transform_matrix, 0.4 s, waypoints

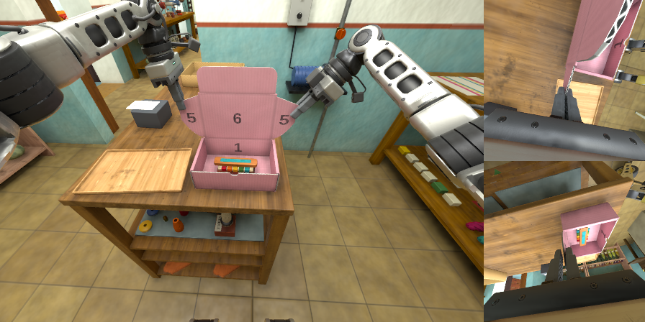R 599 -153 172, 3 60 -80, -100 5 0, 8. L 613 172 189, 0 -17 -99, -100 3 0, 2. Base. Head 0 43. Camera 123 0 426, 73 0 -68, 0 -100 0
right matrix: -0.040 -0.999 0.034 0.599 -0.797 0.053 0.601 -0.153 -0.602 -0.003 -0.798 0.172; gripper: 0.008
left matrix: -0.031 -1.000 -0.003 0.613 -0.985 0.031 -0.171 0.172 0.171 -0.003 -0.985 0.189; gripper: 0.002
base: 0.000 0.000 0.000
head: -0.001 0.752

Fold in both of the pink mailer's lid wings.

right matrix: -0.126 -0.988 0.094 0.593 -0.788 0.157 0.595 -0.152 -0.603 0.000 -0.798 0.171; gripper: 0.000
left matrix: 0.072 -0.997 0.015 0.608 -0.983 -0.074 -0.170 0.172 0.171 -0.003 -0.985 0.189; gripper: 0.000
head: -0.003 0.750
